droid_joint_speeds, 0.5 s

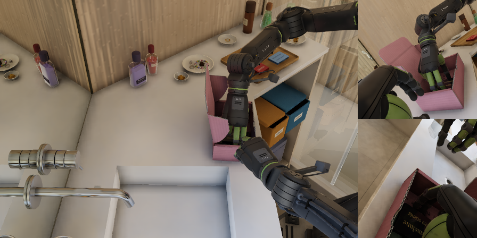R joints 60 31 -78 95 -94 57 141, 425 -12 877, 0 0 -100, -5 100 0, 58, tips 15 10 125, 24 83 126, 6 84 125, -10 40 66, -21 39 60. L joints 42 75 -69 123 124 -15 -55, 387 149 962, 18 -48 -86, -50 71 -50, 29, tips 15 -25 124, 23 -69 125, 6 -69 125, -10 -40 66, -22 -39 60. Torso joints 470. Base. Camera 456 831 1715, 13 -72 -68, -98 -18 0

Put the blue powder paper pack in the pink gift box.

[0.22, 0.24, 0.08, 0.37, 0.16, 0.17, 0.21, 0.39, 0.000, 0.000, 0.000, 0.000, 0.000, 0.000, 0.000, 0.000, 0.000, 0.000, 0.000, 0.000, 0.000, 0.000, 0.000, 0.02, 0.00, -0.01, 0.01, -0.02, 0.00, 0.03, 0.69, 0.000, 0.000, 0.000, 0.000, 0.000, 0.000, 0.000, 0.000, 0.000, 0.000, 0.000, 0.000, 0.000, 0.000, 0.000, -0.003, 0.000, 0.000, 0.000]
